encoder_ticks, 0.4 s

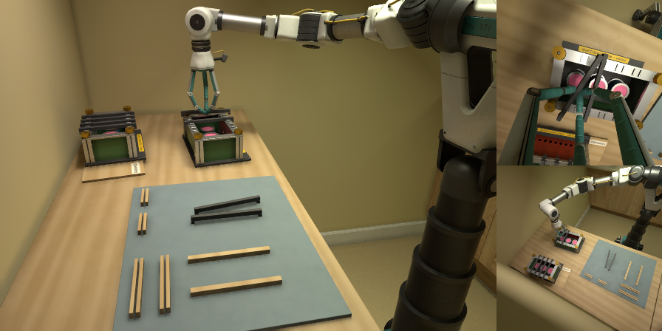R joints 48 75 -36 61 -107 97 86, 469 -662 119, -3 -1 -100, 26 97 -2, 3, tips 0 -13 198, 2 4 198, -5 4 198. Torso joints 420. Base. Camera 683 558 521, -26 -86 -44, -96 28 1
2596,2897,1642,2746,833,3156,3024,3,0,-13,198,2,4,198,-5,4,198,420,0,0,2048

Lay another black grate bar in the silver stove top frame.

2545,2938,1644,2787,888,3100,2839,28,0,10,189,-21,-17,183,20,-12,184,420,0,0,2048
